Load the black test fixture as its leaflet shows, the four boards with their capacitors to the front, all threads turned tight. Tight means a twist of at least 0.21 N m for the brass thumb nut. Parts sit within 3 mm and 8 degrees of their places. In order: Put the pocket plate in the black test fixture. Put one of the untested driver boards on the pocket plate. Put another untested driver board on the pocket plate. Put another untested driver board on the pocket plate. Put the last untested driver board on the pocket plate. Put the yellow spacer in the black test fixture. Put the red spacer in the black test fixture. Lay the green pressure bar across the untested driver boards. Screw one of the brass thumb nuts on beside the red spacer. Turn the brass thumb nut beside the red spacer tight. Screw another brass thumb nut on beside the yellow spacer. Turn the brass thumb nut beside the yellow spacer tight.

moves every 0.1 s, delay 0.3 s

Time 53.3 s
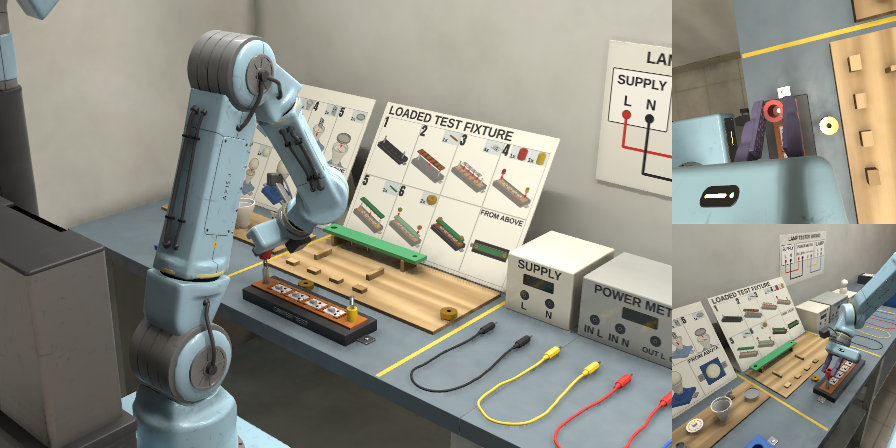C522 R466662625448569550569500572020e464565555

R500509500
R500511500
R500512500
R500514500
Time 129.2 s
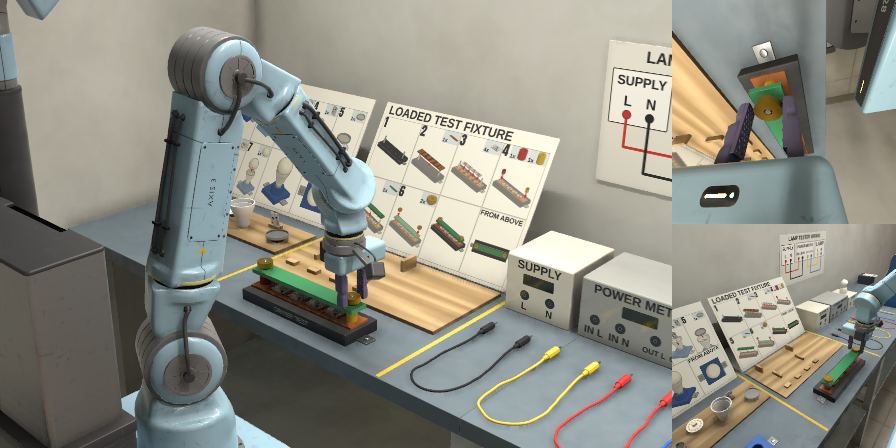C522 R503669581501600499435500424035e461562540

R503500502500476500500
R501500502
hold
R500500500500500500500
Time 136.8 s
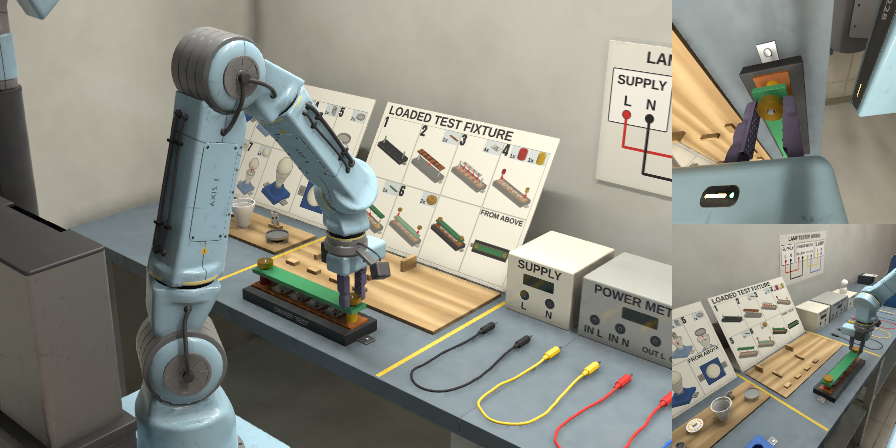C522 R503669582500600500433500426027e462562540

R497500505500546500500
R498500506500548500500
R499500506500549500500
R500500506500549500500
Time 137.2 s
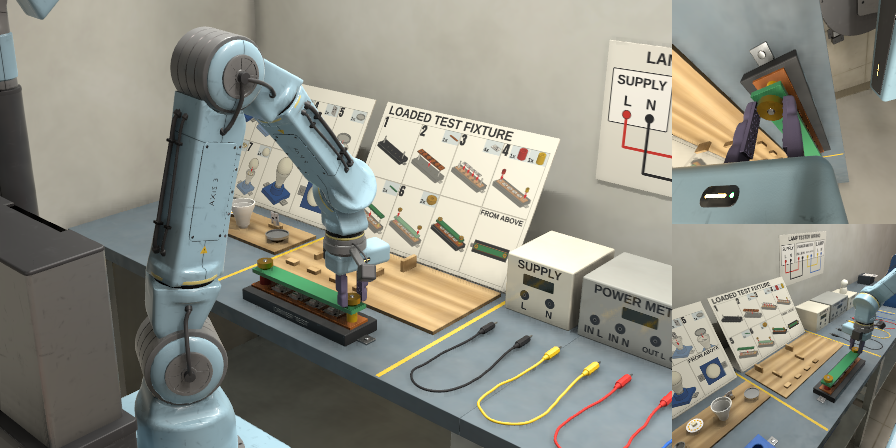C522 R502669583500600500413500451027e461562541

R502500506500547500500e505501502
R503500506500547500500
R504500505500549500500
R505500505500550500500
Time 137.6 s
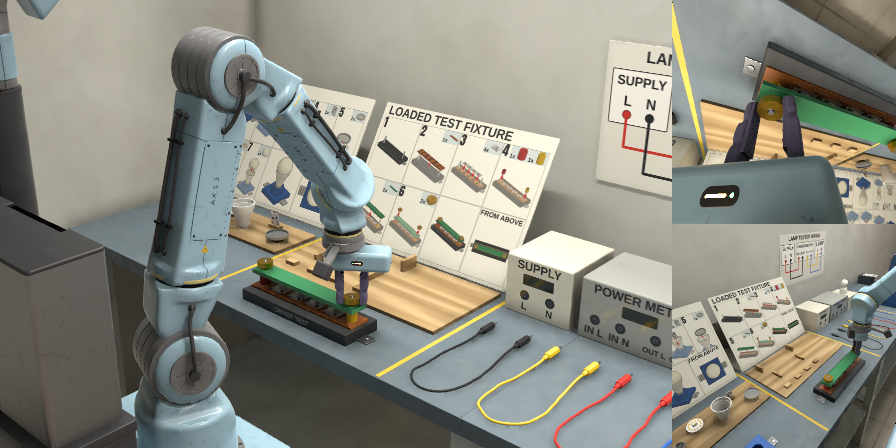C522 R502669585501600500403501522027e461562542

R506500504500550500500
R506500503500549500500
R507500502501551500500
R507500500501551500500
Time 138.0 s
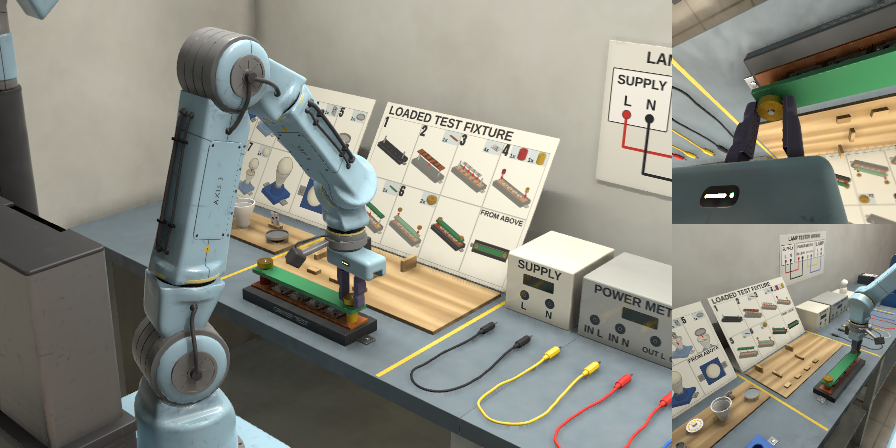C522 R503669587500600499443501582027e463563544

R507500499500553500500
R507500498500553500500
R506500497500551500500
R505500496500544500500
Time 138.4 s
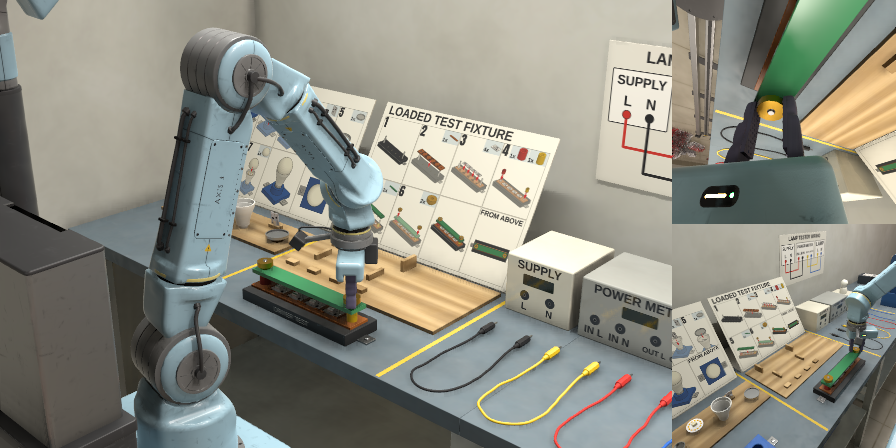C522 R505669588500600499505501600027e464563546

R504500496500536500500
R503500496500533500500
R502500496500530500500
R502500497500519500500
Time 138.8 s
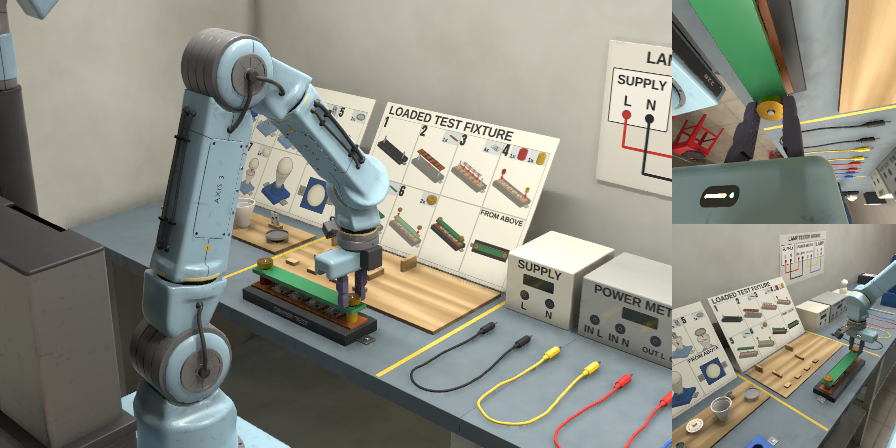C522 R508669587500600499578500562027e464563547

R501500499
hold
hold
R501500499500502499510
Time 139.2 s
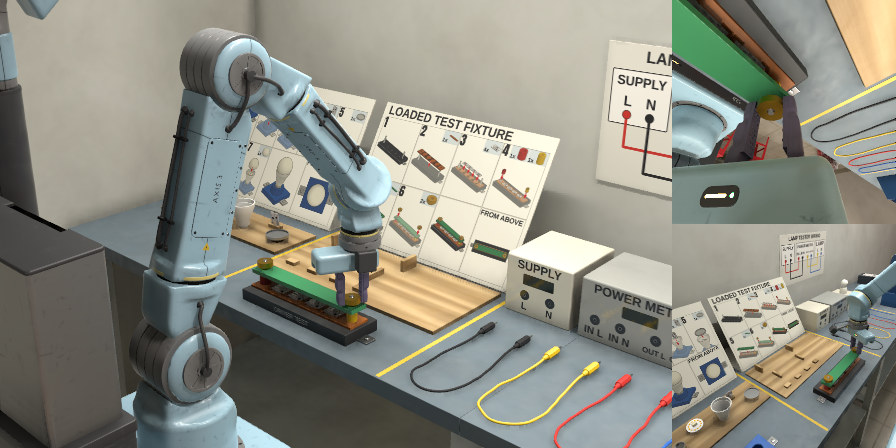C522 R508669586500600500596500528027e463563547

R501500500500502499507
R500500500500501500500
hold
hold
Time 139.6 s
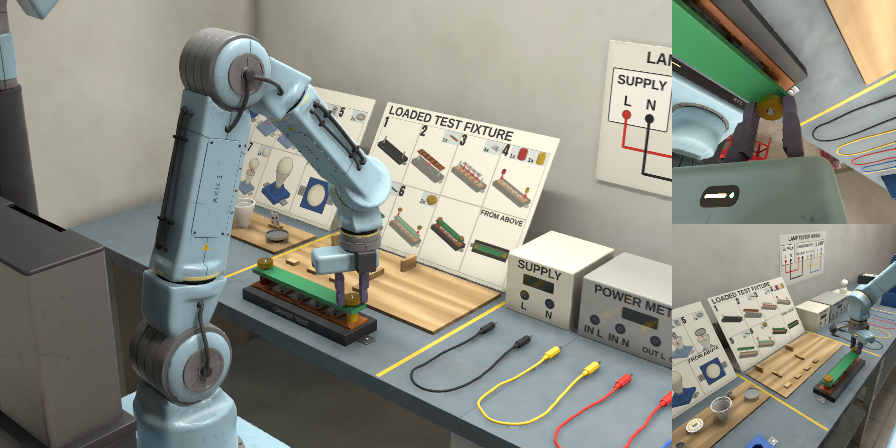C522 R509669585501600500597500526032e463563547

hold
R501499500
R502496500
R502485501501500499500
R501473501502500497500
R501467501506500492500
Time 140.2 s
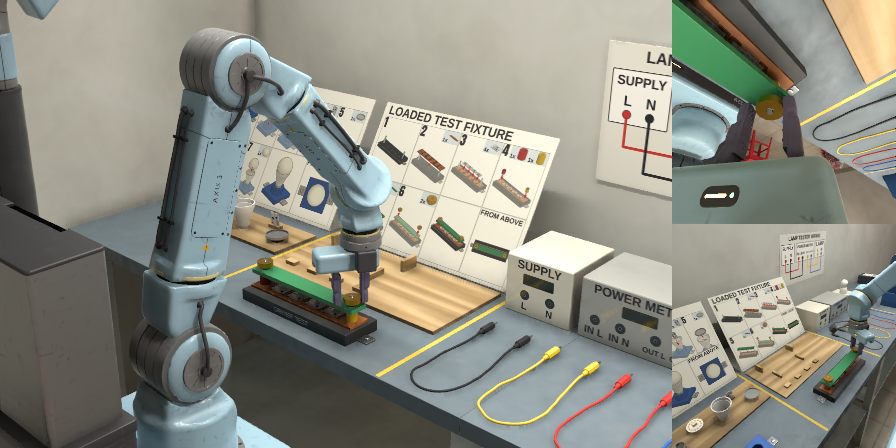C522 R509669586500600499597500526034e463563547

R502469502510499488500
R502474502512499486500
R503479502513500485516
R502482502513500485500
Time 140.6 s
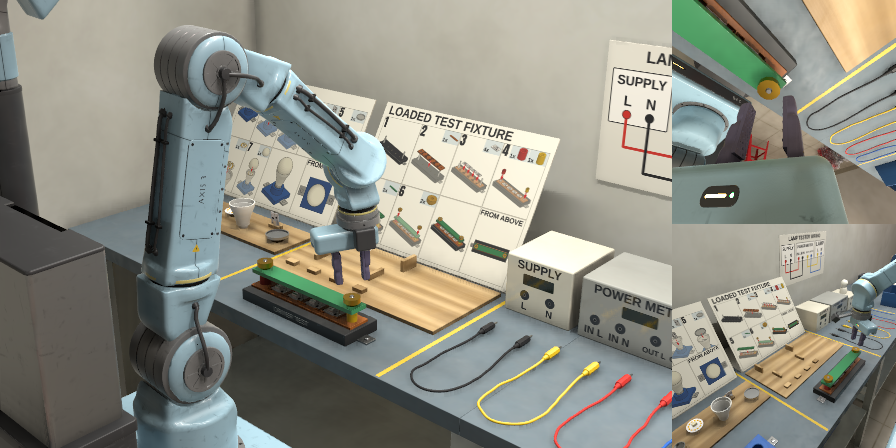C522 R510657586509599507596490525034e456561541

R502483502512500485500
R502484502512500485500
R502484502513500486500
R502483502513500485500
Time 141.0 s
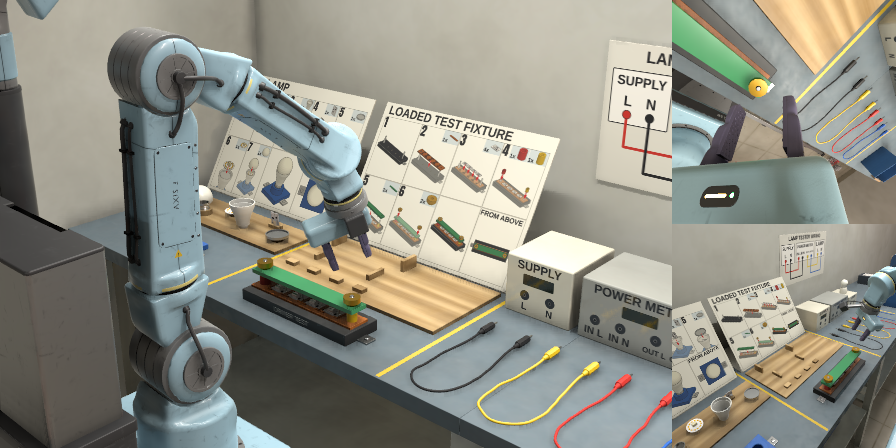C522 R511648587530592526591464522050e444560529

R502483502512500485500
R501486501510500488500
R501489501508500491500
hold
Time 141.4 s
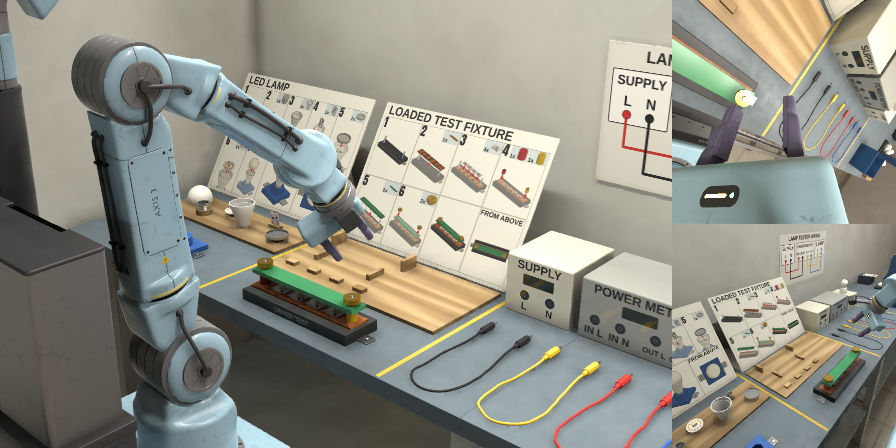C522 R511641588549577542581442512050e435561521

R500499500501500499500
hold
hold
hold
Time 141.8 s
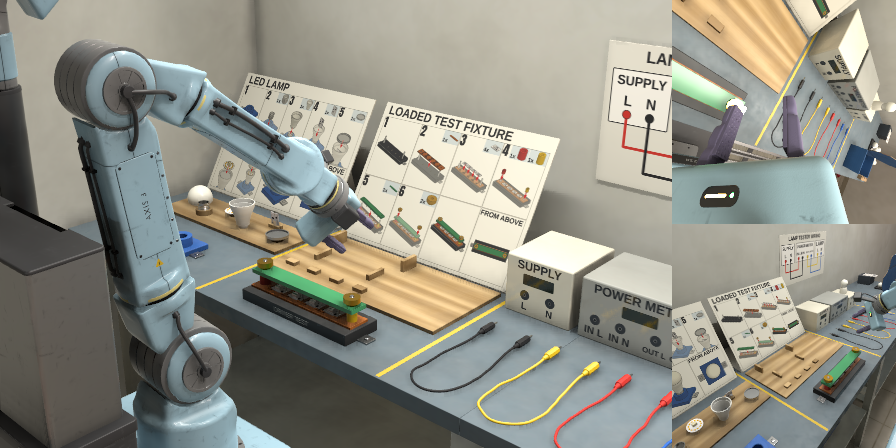C522 R512637589556567549574433506050e430561518

hold
hold
hold
hold
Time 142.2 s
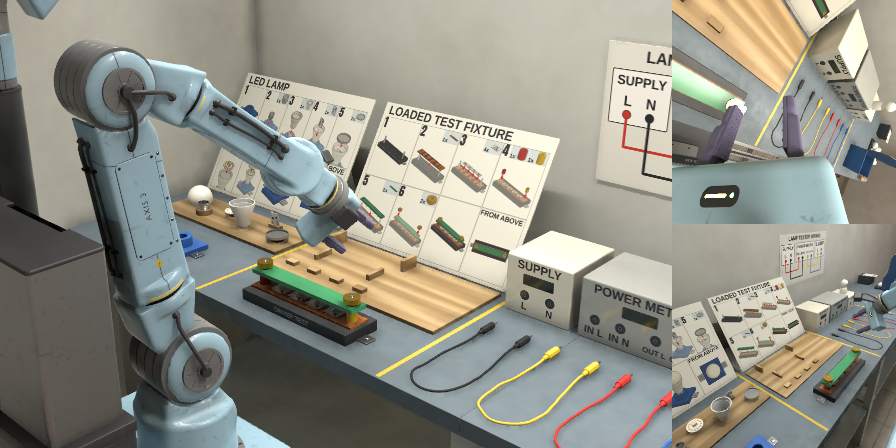C522 R512637588556567549574433506050e430561518

hold
hold
hold
hold
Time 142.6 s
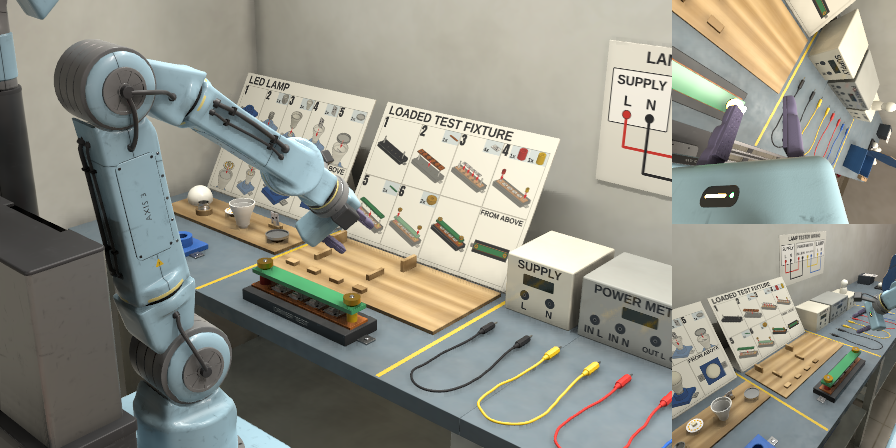C522 R512637588556567549574433506050e430561518

done
